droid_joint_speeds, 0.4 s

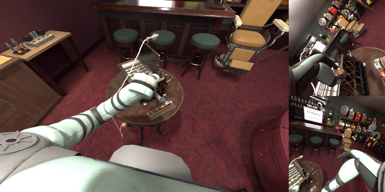R joints 153 74 -81 99 -115 128 -122, 306 -151 667, 27 40 -87, 82 -57 0, 81, tips 13 -10 103, 18 89 104, 3 90 105. L joints 38 13 -39 128 49 -136 87, 418 36 214, 30 6 -95, -93 24 -27, 8, tips 13 -25 104, 13 -54 105, 6 -38 53. Torso joints 413. Base. Head 11 52. Camera 69 13 588, 60 12 -79, 19 -98 0

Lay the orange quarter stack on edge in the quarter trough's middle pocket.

[0.00, 0.00, 0.00, 0.00, 0.00, 0.00, 0.00, 0.00, 0.000, 0.000, 0.000, 0.000, 0.000, 0.000, 0.000, 0.000, 0.000, 0.25, 0.46, 0.06, -0.13, 0.25, 0.53, -0.80, 1.00, 0.000, 0.000, 0.000, 0.000, 0.000, 0.000, 0.000, 0.000, 0.000, 0.000, 0.000, 0.000, 0.000, 0.00, 0.00]
